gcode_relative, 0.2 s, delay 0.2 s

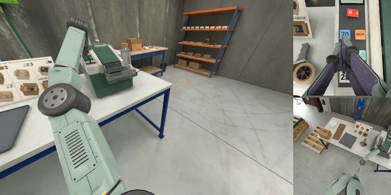R 1006 248 319, 74 35 -57, 43 -90 0, 0. Base. Head -12 35. Camera 242 -18 455, 80 -17 -57, -21 -98 0

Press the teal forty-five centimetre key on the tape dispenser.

G91 G1 X-5.1 Y-2.1 Z13.8 A0.0 B0.0 C0.0 S0.4
